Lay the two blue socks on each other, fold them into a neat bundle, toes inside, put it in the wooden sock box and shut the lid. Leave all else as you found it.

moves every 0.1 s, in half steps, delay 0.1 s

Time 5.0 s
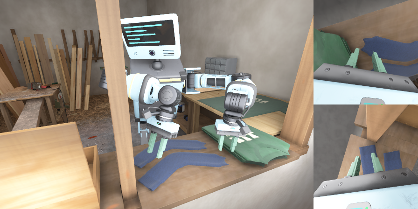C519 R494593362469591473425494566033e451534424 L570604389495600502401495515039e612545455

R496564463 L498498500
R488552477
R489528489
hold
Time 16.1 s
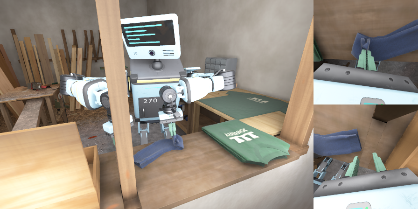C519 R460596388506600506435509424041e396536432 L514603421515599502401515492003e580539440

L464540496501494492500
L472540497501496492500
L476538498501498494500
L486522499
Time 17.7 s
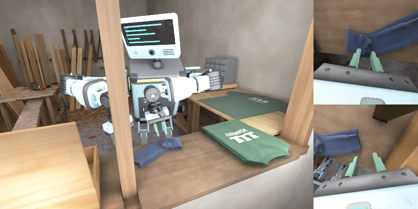C519 R460596388506600506435509424041e396536432 L507596420519598502402519489037e571535439

R540520500 L605476512501500508507e616486530
R553530497 L609482511499500508500e617492538
R553542497 L607486513499500506508
R532548499 L607486513499500506500
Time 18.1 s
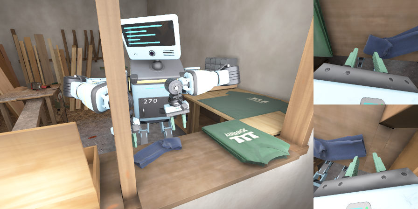C519 R470602388506600506435508424041e404539428 L530592423513599501401513489052e596533447

R512544501500500500500 L607484513501500506508
R502528502 L609484513501498506500
R500510500 L607486513499498506507e591504575
L609484513499500508500
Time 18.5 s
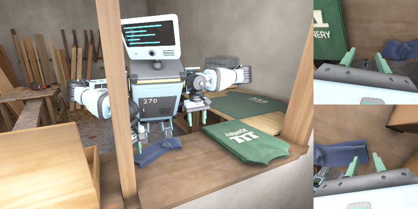C519 R472609388506600506435509424041e405542427 L553589425508600501401508489067e617535461

L607484513499500508507
L605486512499500506500
L599486512500500504504
L579488510502500504500
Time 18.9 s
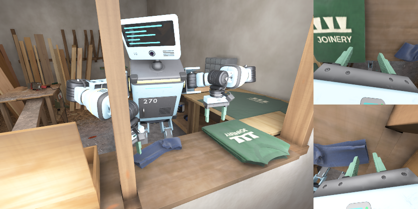C519 R471609388506600506435508424041e405542427 L576585428502600500401502489078e632538479

L558492506502500504500
L540494504e515502530
L528496503e510498521
L516498502e505500511
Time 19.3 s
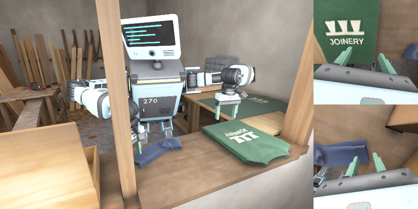C519 R471608388506600506435508424041e405542427 L585584429500600500401500489078e636540487

Le502498504
hold
hold
hold
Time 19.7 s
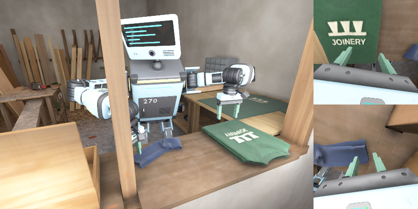C519 R471609388506600506435508424041e405542427 L586584429501600500401501489078e636539487

hold
R502516502
R505530507
R505536507
R504532504
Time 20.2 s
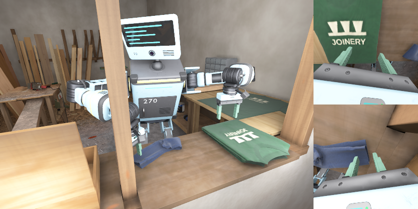C519 R472613389506600506435509424041e406544426 L586584429501600500401501489078e636539487

R502528502
R502526502500500500492
R502516502
R504504504500500500484
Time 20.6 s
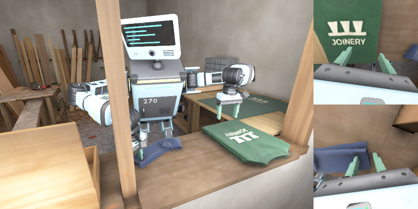C519 R472618389506600506435508424035e406547426 L586584429501600500401501489078e636539487

R507504507e502494500
R505504507500500500490
R507504509500500500490
R505506509500500500493
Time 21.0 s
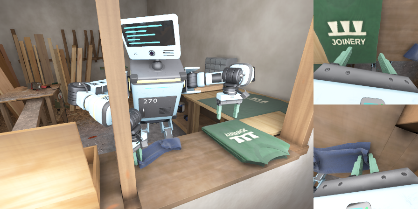C519 R474618391506600506435509424015e406546426 L586584429501600500401501489078e636539487

R507504509
R505506509
R505506509
R505504509
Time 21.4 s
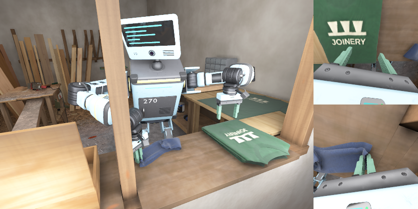C519 R475618392506600506435509424008e407546426 L586584429501600500401501489078e636539487

hold
R504506504
hold
hold
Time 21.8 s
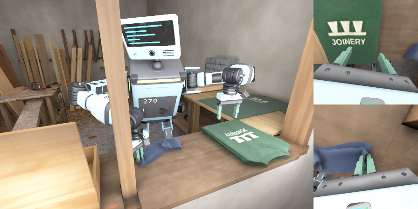C519 R476618393506600506435508424008e407546425 L586584429501600500401501489078e636539487

hold
hold
R500504502
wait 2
R503492506500502502495
R511470515498504502500
R518448522496504502500
R520434524496504502500
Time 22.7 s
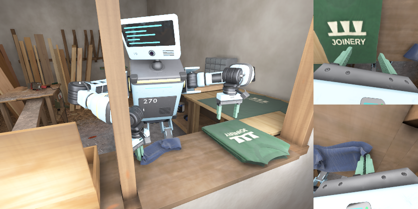C519 R477614395505600505434507426004e407542426 L586584429501600500401501489078e636539487

R525432529496508502500e508456505
R529436533496510504500e516454504
R534446542495514506500e526458501
R541454548497518506500e532462499
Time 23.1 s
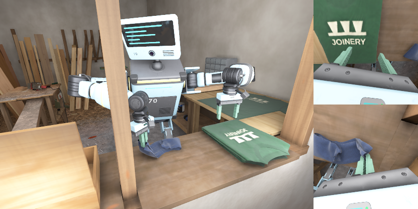C519 R483600401504600501429503429004e410533426 L586584429501600500401501489078e636540487

R547460553497520508500
R547468553499522508500
R551474551499522510500
R558486546497524510500
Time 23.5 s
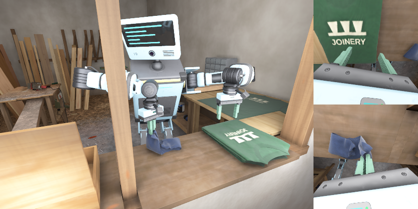C519 R493592413498600499419498441004e421526426 L586584429501600500401501489078e636539487

R563500538495524510500
R567512531495524510500e589486499
R566522523495524510500e590494501
R562530520495522508500e586504503
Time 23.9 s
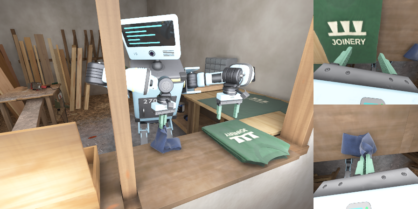C519 R507592420490599497411489456004e439523425 L586584429501600500401501489078e636539487

R555536517495518508500e574512503
R541538514495512506500e560514504
R531542509497508506500
R527544507498506504500
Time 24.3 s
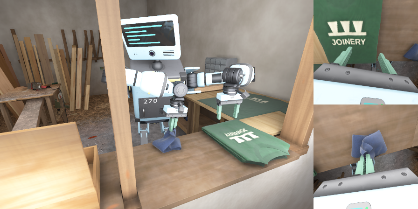C519 R517600424484599495407483468004e453526426 L586584429501600500401501489078e636540487

R523544506498506504500
R521544506497504506500
R516532506498504504500
R508514503
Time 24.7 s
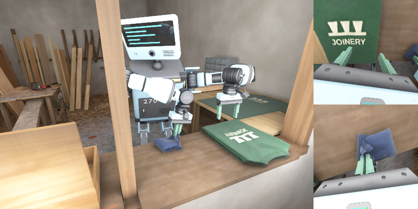C519 R522609425480598494407479471004e461532427 L586584429501600500401501489078e636540487

hold
hold
hold
hold
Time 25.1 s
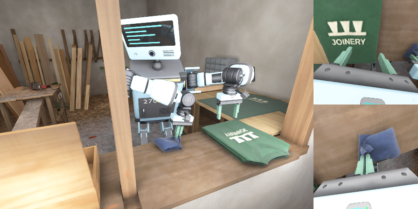C519 R523610425480598494406479472004e461532427 L586584429501600500401501489078e636540487

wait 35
R510500503500500500515
R518500506
R514500505e508522497
Re497536490
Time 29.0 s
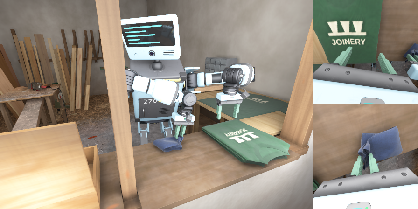C519 R525610426480598494406479472019e463534427 L586584429501600500401501489078e636539487

Re491548485
Re489550487 Le500500500
R510500501500500500505e501544494
R531496509
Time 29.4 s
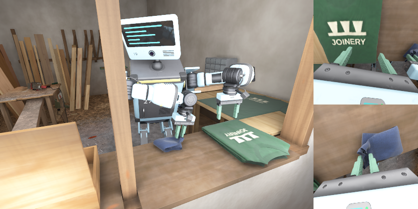C519 R526610426480598494406479472019e461543425 L586584429501600500401501489078e636539487

R549488515
R553476517
R539464512500504500504
R516456506498512498500
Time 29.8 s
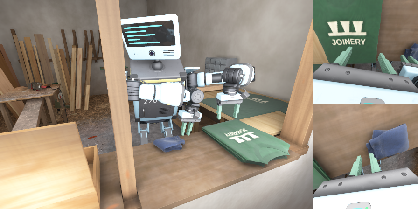C519 R535605429480598494406479473028e470543428 L586584429501600500401501489078e636539487

R492458497498524496513
R477468494497544494500
R465482490497564494518
R457490490495582491500
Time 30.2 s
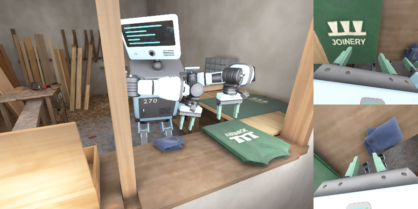C519 R531598428482598498402482504055e465539426 L586584429501600500401501489078e636539487

R453494487493592489522
R451494487493596489500
R451494487493596489522e427482489
R451496489493596489500
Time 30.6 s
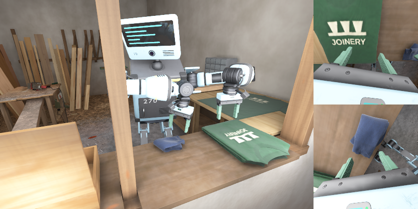C519 R521597425491600502426492567091e450537423 L586584429501600500401501489078e636540487

R453496489493590489515
R461494490495576491500
R471496491497560494504
R482498494498540496500
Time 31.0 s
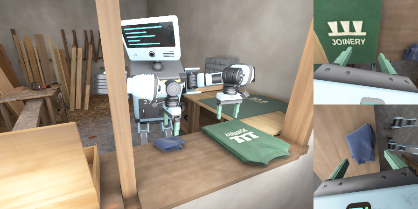C519 R513596423499600501473499596110e437534422 L586584429501600500401501489078e636540487

R488500497498522498500
R494500499
R498500500500502500500
hold
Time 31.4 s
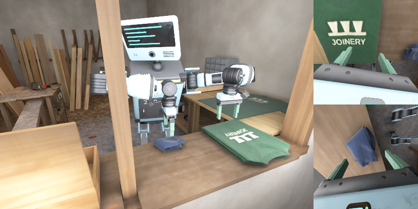C519 R511596423500600500483500599110e435534422 L586584429501600500401501489078e636540487

hold
R501518494
R499538486
R498552484
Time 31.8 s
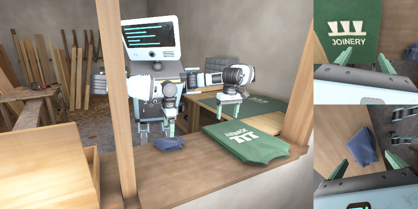C519 R511600422500600500483500599110e435536422 L586584429501600500401501489078e636540487

R497556486
R499554492
R498550496
R500544498
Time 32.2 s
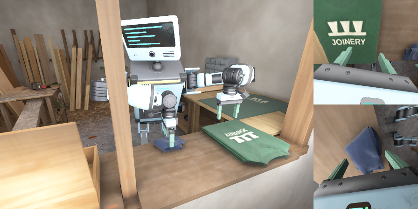C519 R511611419499600500483500599110e435543421 L586584429501600500401501489078e636540487

R500540500500500498482
R500528500
R500516500500500500464
R500506498
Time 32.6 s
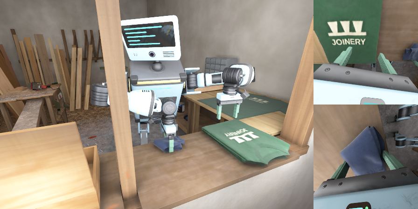C519 R511618419500600500483500599082e436546420 L586584429501600500401501489078e636540487

R500502496500500500490
R501502494500500500490
R500502496500500500490
R500502496498500500490
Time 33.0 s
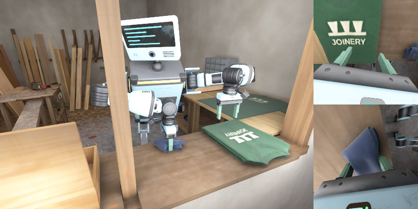C519 R511618419500600501483499599062e436547420 L586584429501600500401501489078e636540487

R500502496498500500490
R500502496500500500490
R500502496500500500490
R500502496500500500490
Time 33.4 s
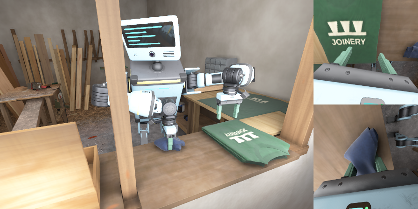C519 R511618418500600501483499599043e436547420 L586584429501600500401501489078e636540487

R500502496498500500490
R500502498498500500490
R500502500500500500490
R500502500500500500495
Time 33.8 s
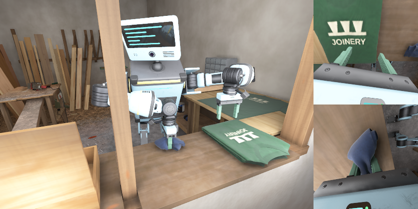C519 R511618418500600501483499599024e436547420 L586584429501600500401501489078e636540487

hold
hold
hold
R492476495
R486448495e483464504 Le500500500
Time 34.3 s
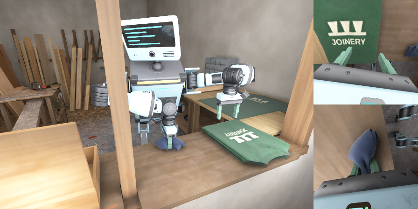C519 R511618418500600501483499599022e435546420 L586584429501600500401501489078e636540487

R483424492
R479416492
R471416489
R463422486
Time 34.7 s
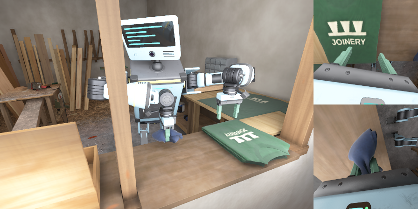C519 R507601416500600500483500599022e429536422 L586584429501600500401501489078e636540487

R446432481
R428444473
R413462467
R407476465e421490524
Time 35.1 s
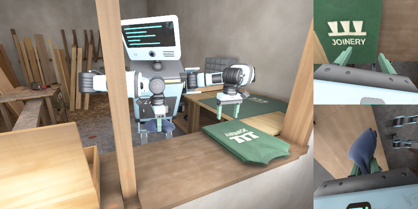C519 R494588411500600500483500599022e416532425 L586584429501600500401501489078e636540487

R401484462
R401488460
R401492460
R402492456
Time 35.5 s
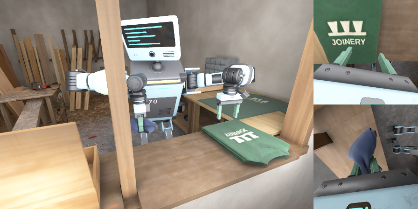C519 R473584403501600501483500599022e399533431 L586584429501600500401501489078e636540487

R404492452500498502500
R407494449500496502500e451506529
R409496445500496502500e461506524
R411496441498496500500e470508519
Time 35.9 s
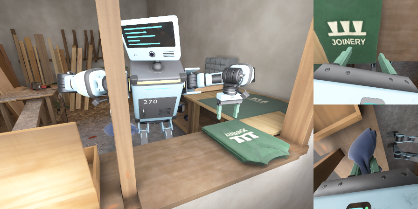C519 R452583393500600501481499598022e389535437 L586584429501600500401501489078e636540487

R414498437498494500500e481506512
R416498435500492500500
R418498432500492502500
R420500432500492502500
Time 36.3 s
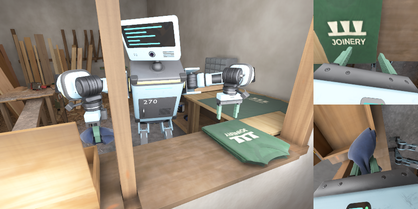C519 R434583379501600501477499597022e386537438 L586584429501600500401501489078e636540487

R419500430500490500500
R418500432498490500500
R426502436498492502500
R435500443498494502500
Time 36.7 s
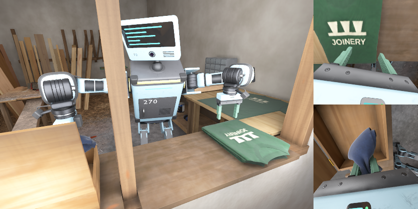C519 R416583365500600501470500596022e390538435 L586584429501600500401501489078e636540487

R454500457498494502500
R471500473
R487500487500498500500
hold
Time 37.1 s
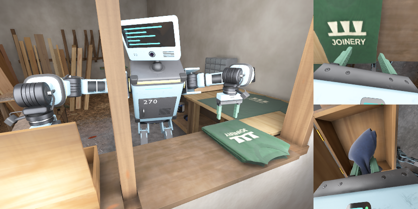C519 R407583357500600500467500595022e395539432 L586584429501600500401501489078e636540487

hold
hold
hold
hold
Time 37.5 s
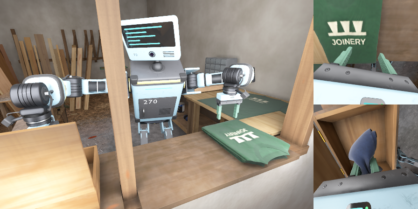C519 R407583357500600500467500594022e395539432 L586584429501600500401501489078e636540487

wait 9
R500526500
R500554500
R500576500
R500582500
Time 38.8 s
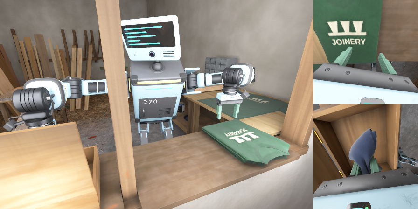C519 R407590357500600500467500594022e393543432 L586584429501600500401501489078e636540487

R500576500
R500566500
R500554500e498514500
R500548500e500516498
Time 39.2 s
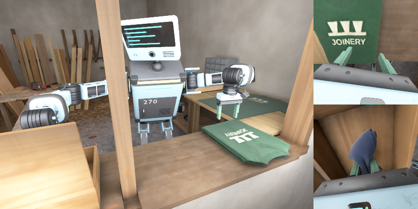C519 R407606357500600501467499594022e392549432 L586584429501600500401501489078e636540487

R500540500e500516498
R500538500
R500522500
hold
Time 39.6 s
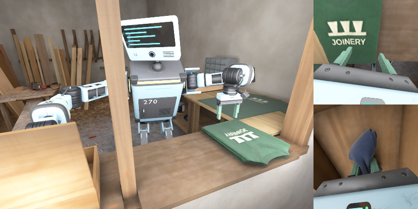C519 R407614357500600500467500594022e392552432 L586584429501600500401501489078e636540487

hold
hold
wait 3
R500498500500500500519
R500496500500500500538
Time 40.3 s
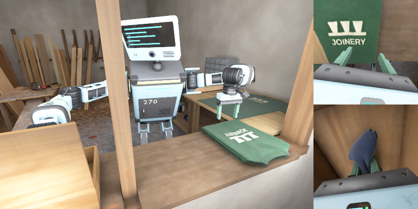C519 R407615357500600500467500594025e392552432 L586584429501600500401501489078e636540487

R500494500
R500492500500500500534
R500492500
R500492500500500500521
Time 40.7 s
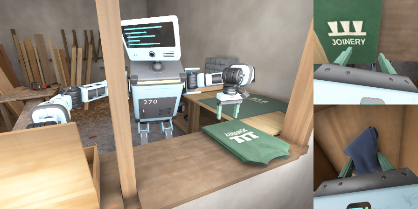C519 R407613357500600500467500594080e392551432 L586584429501600500401501489078e636540487

R500488500
R500480500
R500456500
R502430500
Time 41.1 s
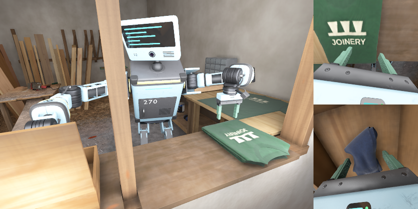C519 R407610357500600500467500594095e392549432 L586584429501600500401501489078e636540487

R504408496498500500500
R507398493494500497500
R516396485488500497500
R524396478480500494500
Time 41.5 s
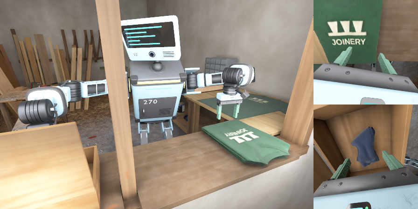C519 R408590356501600497467503594095e393541433 L586584429501600500401501489078e636540487

R535402469475500491500
R540408462469500489503
R544412458465500488500
R544412458465500488500
